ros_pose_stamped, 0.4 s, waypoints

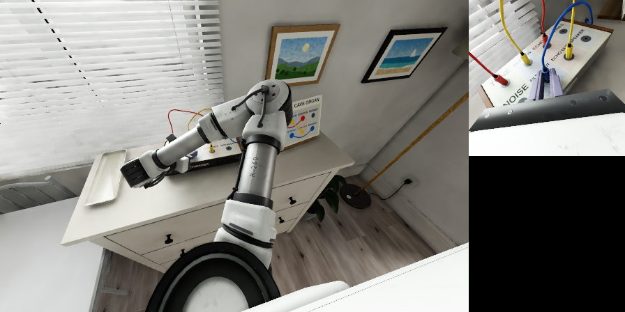R 699 29 74, 67 -57 -48, -64 -77 1, 13. Base. Head -15 47. Camera 248 -20 505, 66 -17 -73, -25 -97 0
pose: {position: {x: 0.6993, y: 0.0289, z: 0.0736}, orientation: {x: 0.808, y: -0.292, z: 0.480, w: 0.178}}
gripper: {position: 0.0126}
base: {forward: 0.0000, left: 0.0000, turn_left: 0.000}
head: {pan: -0.256, tilt: 0.814}

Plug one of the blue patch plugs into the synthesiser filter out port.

pose: {position: {x: 0.7005, y: 0.0294, z: 0.0756}, orientation: {x: 0.809, y: -0.293, z: 0.480, w: 0.174}}
gripper: {position: 0.0002}
base: {forward: 0.0000, left: -0.0001, turn_left: 0.000}
head: {pan: -0.255, tilt: 0.814}
